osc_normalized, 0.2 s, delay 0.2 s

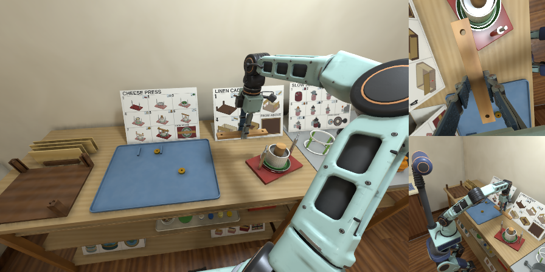R 538 -110 199, 1 2 -100, -100 -3 -1, 31. Base. Head -7 40. Camera 5 125 632, 77 -9 -64, -12 -99 0

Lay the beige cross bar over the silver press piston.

[-0.109, -0.274, 0.058, 0.009, -0.008, 0.101, 0.67, 0.000, 0.000, 0.000, 0.000, 0.000]
